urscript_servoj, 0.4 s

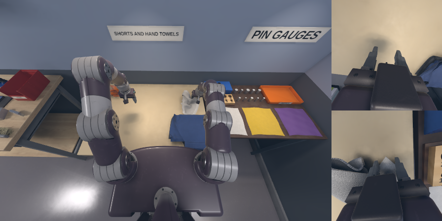R joints 9 82 -2 58 8 23 -17, 660 -273 820, 34 0 -94, 0 -100 0, 45. L joints 9 37 10 97 2 30 -10, 503 253 974, 10 0 -100, 1 -100 0, 50. Torso joints 765. Base. Head 0 58. Camera 13 0 1626, 53 0 -85, 0 -100 0
servoj([0.1614, 1.4227, -0.0419, 1.0204, 0.1455, 0.3966, -0.2887]) # right
rq_move(133) # right
servoj([0.1526, 0.6492, 0.1782, 1.6881, 0.0360, 0.5280, -0.1768]) # left
rq_move(118) # left
set_torso([0.765])
set_base([0.000, 0.000, 0.0000])
set_head([-0.0015, 1.0109])

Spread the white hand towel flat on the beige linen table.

servoj([0.1618, 1.4238, -0.0384, 1.0213, 0.1538, 0.3844, -0.2970]) # right
rq_move(152) # right
servoj([0.1523, 0.6503, 0.1777, 1.6866, 0.0356, 0.5292, -0.1760]) # left
set_base([0.000, 0.000, 0.0001])
